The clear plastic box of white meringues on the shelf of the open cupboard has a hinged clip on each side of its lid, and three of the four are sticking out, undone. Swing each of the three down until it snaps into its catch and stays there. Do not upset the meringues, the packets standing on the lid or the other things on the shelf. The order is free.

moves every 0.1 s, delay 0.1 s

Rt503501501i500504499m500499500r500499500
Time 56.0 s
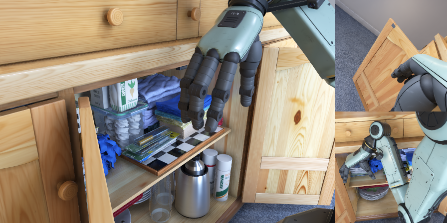C522 R524540355500600500436500424115t519487648i527625649m505626650r484626645e602537360

Rt498507501i502506498m500486501r500489502
Rt497519503m499486501r499486503
Rt495533504i502506498m498488502r496486502
Rt498533501i501506497m499486499r496485501
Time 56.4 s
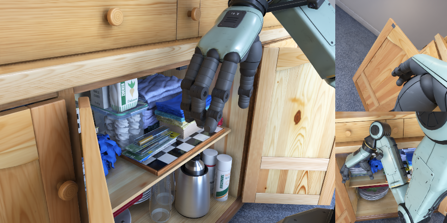C522 R524540355500600500435500424102t518500650i529630647m505613651r483615648e602537360

Rt502535497i501506497m501486499r497486501
Rt505534494i501507497m502486499r499486500
Rt506533490i501509495m502487497r501486499
Rt506531487i501508495m501487497r502486498
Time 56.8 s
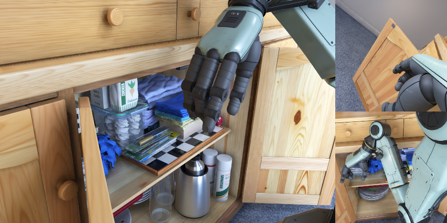C522 R524540354500600500435500424054t520544647i530638643m505597650r479597648e602537360

Rt506529484i501507496m500487497r502487498
Rt507526481i501511493m500487496r502487497
Rt507524478i501510493m500488495r502487496
Rt506521477m500488495r502487496
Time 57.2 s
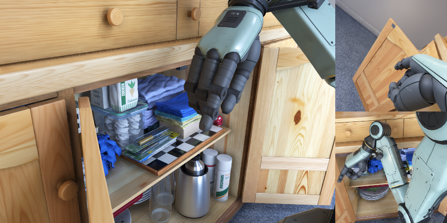C522 R524540355500600500435500424015t528581627i531650636m506579645r482579645e602537360

Rt504515481i501508493m500488494r501488495
R500502500i501508494m500489494r501488495
R500508500t500503495m501489493r501488494e500508500
R500516500t503500499m501490493r502489494e499517500
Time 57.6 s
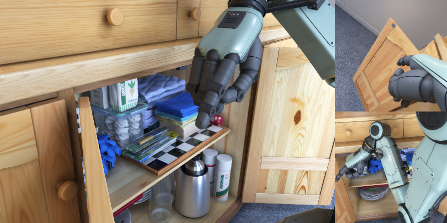C522 R524541355500600500435500424000t533599605i533661628m506565638r484563639e602537360

R500522500t504498501m500490492r502489493e501522500
R500526500t505497502i500501499m500491492r502490493e504521499
R500524500t505497503m499491492r501490492e503520499
R500519500t505498501m499492491r502491492e500520500
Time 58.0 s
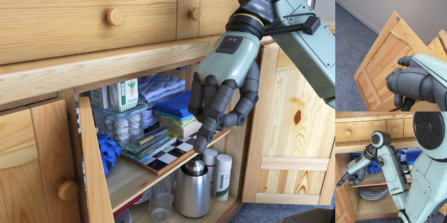C522 R524551355500600500435500424000t538597606i533662627m506552628r486549630e603546359

R500519500t503501498i500502498m500492491r503491491e499520500
R500519500t499502496m501493491r501492491e500520500
R500519500t496502497m501493490r501492491e500520500
R500518500t496502498m501494490r500493490e499520500
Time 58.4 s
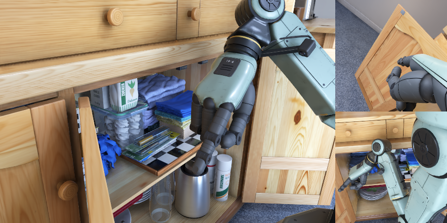C522 R524560355500600500435500424000t541598605i533662627m507542616r488538619e603555359

R500515500t496501499m500495490r500493490e497520501
R500508500m500495490r500494490e496513501
Rt498500500m500496491r501496491
R500499500m500498493r501498493
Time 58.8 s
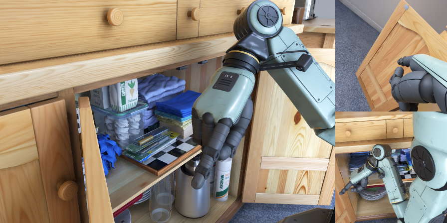C522 R524565355500600500436500424000t536599603i533662627m507535603r488529606e602563360

Rt499500500m500500495r500499495
Rm500501496r500500495
Rm500502496r500500496
R499503502498504500500m500502496r500501496
R498507504495509501500m500502496r500501496
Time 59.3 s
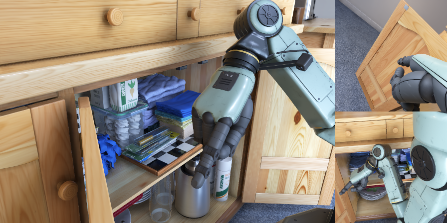C522 R524565355500600500436500424000t535599603i533662627m507535595r489528598e602562360

R497510506493513502500m500502496r500501496
R495510508492515502500m500502496r500501496
R493509509492515502500m500502496r500501496
R492509510492515503500m500502497r500501496
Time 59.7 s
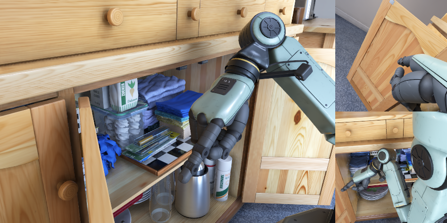C522 R522569357497599490423492437000t535599603i533662627m507538590r489529593e609563358

R491508511492516503500m500502497r500502497
R490507512492516503500m500502497r499502497
R489507513493516503500m500502497r499502497
R488507514493516503500m500503497r499502496
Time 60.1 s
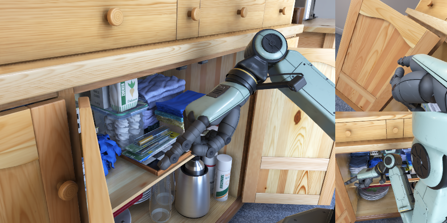C522 R518572361490597479411482459000t535599603i533662627m507540585r489532588e615564356

R489506515492515503500m500503497r500502496
R489505516492516503500m500503497r500502496
R488505517493516503500m500503497r500502497
R488505518493516504500m500503497r500502497
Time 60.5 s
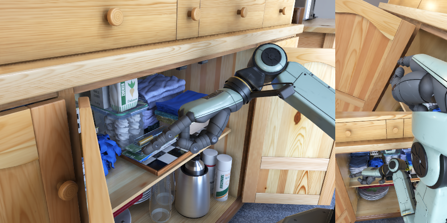C522 R512574368480593471405474484000t535599603i533662627m507544581r488534583e619564354

R489505520493516504500m500503497r500502497
R489504521493516503500r500502497
R489504521493516503500r500502497
R490504522493515504500r500502497
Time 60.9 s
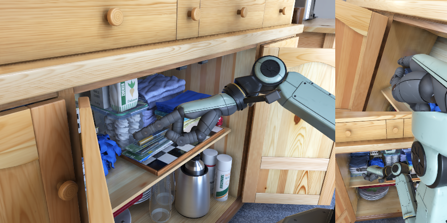C522 R506576376467588466405469511000t535599603i533662627m507548578r488537579e622564352

R491504524493515504500r499503497
R491504524493516504500
R492504524493516504500r499503498
R493504526492516504500r500503498
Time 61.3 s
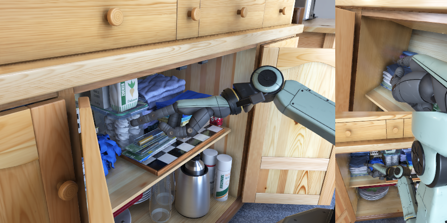C522 R502578387454582465413467537000t535599603i533662627m507548577r487540575e623564351

R493504527492516503500r500503498
R494504526493516503500r500503497
R495504526493516504500
R496505527493516504500
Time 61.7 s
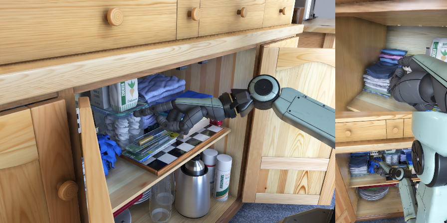C522 R498579399442575468427469560000t535599603i533662627m507548577r487544572e623564351

R497505528493516504500
R498505528493516503500
R499505528492516503500
R500506528492515504500
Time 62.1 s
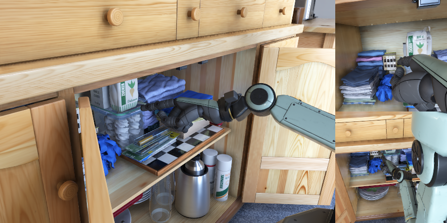C522 R497581412431568475445474579000t535599603i533662627m507548577r487545571e622564352

R501506527493515504500
R502507527493516503500
R503507527492516504500
R504508527492516504500
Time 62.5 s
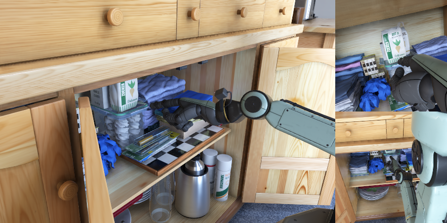C522 R497584424422561484467482593000t535599603i533662627m507548577r487545571e620564353

R505507524493514503500
R504506519494512502500
R503504512497508501500
hold
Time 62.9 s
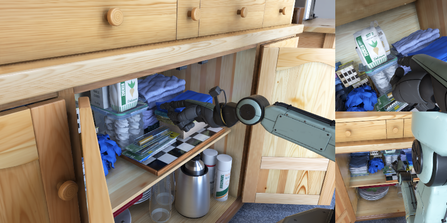C522 R499586435417555494488492599000t535599603i533662627m507548577r487545571e619564354

hold
R482499489500500500500
R464497478
R454495475
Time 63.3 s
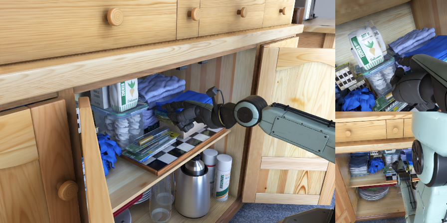C522 R496587435416554496490492599000t535599603i533662627m507548577r487545571e618564355

R452494476
R450495480
R449497486
R451499497
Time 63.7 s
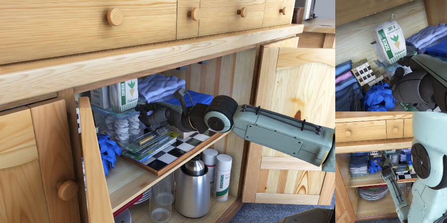C522 R474584425416554496491492599000t535599603i533662627m507548577r487545571e605563360

R457500507
R466502513
R475506515
R486513512
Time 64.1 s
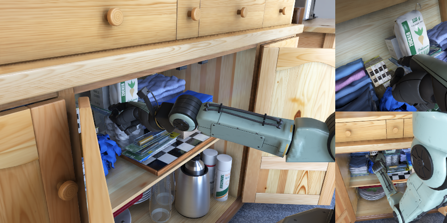C522 R455585426416554496490492599000t535599603i533662627m507548577r487545571e588558367

R495518507
R501520504i500502498
R502518503
R503514503i500504496
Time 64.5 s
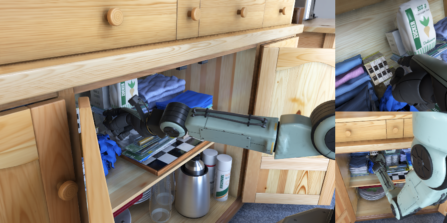C522 R451592430416554496490492599000t535599603i533663626m507548577r487545571e583556369

R503509503i500503497
R503505503i500501499
R502502502
R502501502i499503496
